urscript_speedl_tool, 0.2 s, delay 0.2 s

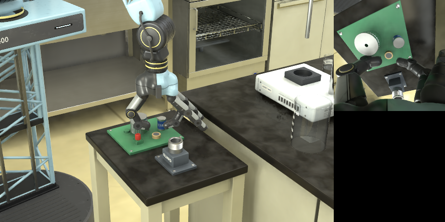R -31 733 1362, -1 100 0, 99 1 11, 35, tips 0 -31 158, 30 125 157, 0 28 160, -30 125 157. Camera 763, 0 45 89, 100 1 0

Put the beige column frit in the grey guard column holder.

speedl(in_tool([-0.003, -0.003, 0.014, 0.00, 0.00, 0.00]), a=5)
rq_move(197)
set_thumb([0.000, 0.000, 0.000])
set_index([0.000, 0.000, 0.000])
set_middle([0.000, 0.000, 0.000])
set_ring([0.000, 0.000, 0.000])
